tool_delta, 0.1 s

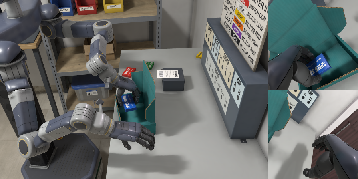R -10 691 578, 34 94 0, 94 -34 0, 70, tips 15 4 124, 21 89 125, 4 89 126, -12 90 122, -28 92 108. L -55 709 832, -1 100 1, -98 -1 -21, 45, tips 16 -16 125, 21 -76 126, 4 -76 125, -12 -75 121, -27 -77 109. Base. Camera 1614, -3 61 79, 100 4 0

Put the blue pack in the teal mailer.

R500500500500500500499t500500500i500500500m500500500r500500500l500500500 L510489504500500500485t500486498i501508499m500504499r500502499l500500500 B500500500
